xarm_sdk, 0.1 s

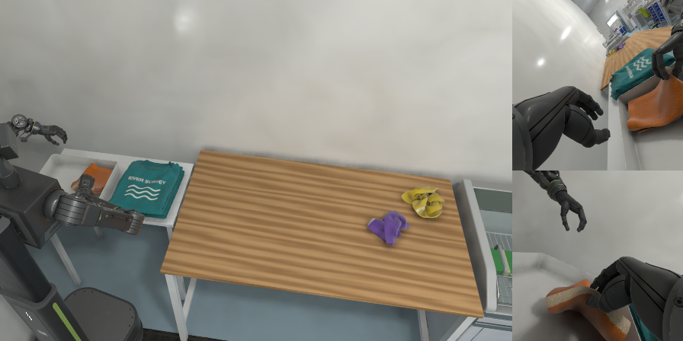R 434 137 105, 39 52 -75, 81 18 55, 9, tips 13 26 105, 18 47 106, 3 46 106, -10 41 102, -23 42 92. L 544 319 210, 18 -29 -94, -47 81 -34, 24, tips 12 -21 104, 18 -58 105, 3 -58 105, -11 -58 102, -23 -60 92. Base. Camera -583 -1091 1651, 66 22 -72, 35 -93 3
right.set_servo_cartesian([434.3, 136.6, 105.2, 143.7, -20.7, 117.3])
right.set_gripper_position(91)
right.move_thumb(13.0, 25.6, 105.3)
right.move_index(17.6, 47.3, 105.5)
right.move_middle(3.0, 46.4, 105.9)
right.move_ring(-10.3, 40.7, 102.1)
right.move_little(-23.5, 42.2, 92.1)
left.set_servo_cartesian([543.8, 319.4, 209.8, -160.0, 0.3, -149.7])
left.set_gripper_position(256)
left.move_thumb(12.4, -21.1, 104.0)
left.move_index(17.8, -58.0, 105.3)
left.move_middle(3.3, -58.1, 105.1)
left.move_ring(-10.8, -58.2, 102.4)
left.move_little(-23.0, -60.1, 91.8)
base.move(0.0, 0.0, 0.0)

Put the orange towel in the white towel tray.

right.set_servo_cartesian([427.1, 135.3, 93.2, 146.2, -21.1, 116.4])
right.set_gripper_position(0)
right.move_thumb(12.8, 30.7, 104.1)
right.move_index(17.5, 45.2, 104.9)
right.move_middle(3.0, 45.3, 105.4)
right.move_ring(-10.4, 41.0, 101.9)
right.move_little(-23.5, 42.1, 92.1)
left.set_servo_cartesian([544.0, 319.6, 209.7, -159.9, 0.3, -149.7])
left.move_thumb(12.6, -21.0, 104.0)
left.move_index(17.7, -57.5, 105.3)
left.move_middle(3.3, -58.4, 105.1)
left.move_ring(-10.8, -57.6, 102.4)
left.move_little(-22.6, -59.8, 91.8)
base.move(-0.1, -0.1, 0.0)
